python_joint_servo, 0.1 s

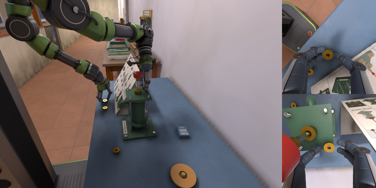R joints -37 32 49 -32 -106 -54, 528 46 949, 0 -1 -100, 2 100 -1, 40, tips 0 -29 145, 12 29 147, -12 28 146. L joints 8 -17 71 -49 -26 -110, 312 293 737, 0 0 -100, 78 63 0, 18, tips 0 17 143, 12 -17 146, -12 -18 146. Torso joints 822. Base. Camera 378 -580 1259, 18 86 -49, 98 -20 1
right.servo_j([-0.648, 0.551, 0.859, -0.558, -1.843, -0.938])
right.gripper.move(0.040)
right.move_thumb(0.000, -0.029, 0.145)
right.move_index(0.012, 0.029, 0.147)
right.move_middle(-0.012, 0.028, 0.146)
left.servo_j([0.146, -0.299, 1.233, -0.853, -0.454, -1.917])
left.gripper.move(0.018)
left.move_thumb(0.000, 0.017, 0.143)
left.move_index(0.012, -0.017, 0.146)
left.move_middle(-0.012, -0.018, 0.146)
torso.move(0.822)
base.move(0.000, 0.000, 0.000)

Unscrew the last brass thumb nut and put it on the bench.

right.servo_j([-0.647, 0.547, 0.864, -0.559, -1.845, -0.940])
right.gripper.move(0.041)
right.move_thumb(0.000, -0.030, 0.145)
right.move_index(0.012, 0.029, 0.146)
right.move_middle(-0.012, 0.029, 0.146)
left.servo_j([0.138, -0.298, 1.233, -0.856, -0.459, -1.909])
left.gripper.move(0.003)
left.move_thumb(0.000, -0.010, 0.130)
left.move_index(0.012, 0.007, 0.135)
left.move_middle(-0.012, 0.009, 0.134)
